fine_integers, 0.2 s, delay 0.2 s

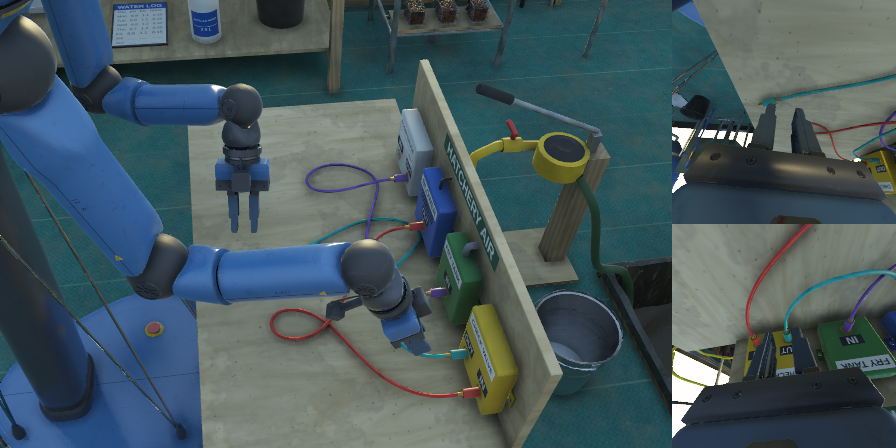R 593 -362 918, 44 1 -90, -1 100 0, 25. L 339 -56 881, -5 -46 -88, 99 -14 2, 25. Base. Camera 326 -930 1864, 14 65 -75, 99 -16 5
59258,-36212,91794,-92,26894,55,2535,33926,-5555,88104,20933,18099,-5047,2500,0,0,0

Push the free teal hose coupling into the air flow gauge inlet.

58824,-36260,91832,-94,26932,85,2535,33535,-8581,86938,26321,11268,-6298,2500,-18,7,0
